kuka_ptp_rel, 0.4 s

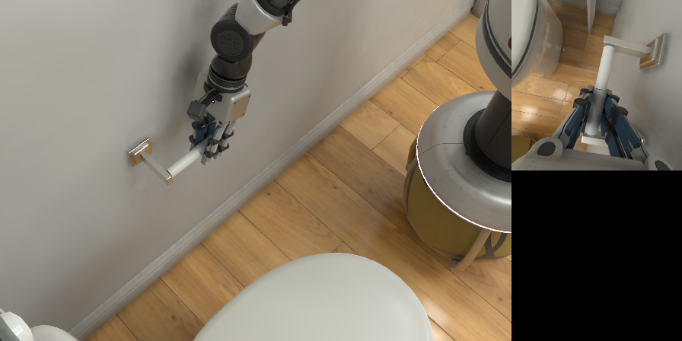R joints 41 97 47 29 24 -67, 533 -375 535, 31 -1 -95, 0 -100 0, 20. Torso joints 22. Camera 903 101 1453, -37 -35 -86, -71 70 2

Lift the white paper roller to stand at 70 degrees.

PTP_REL {A1 -0.31, A2 -3.44, A3 3.93, A4 0.37, A5 -0.52, A6 -0.14}
GRIP(16.3)
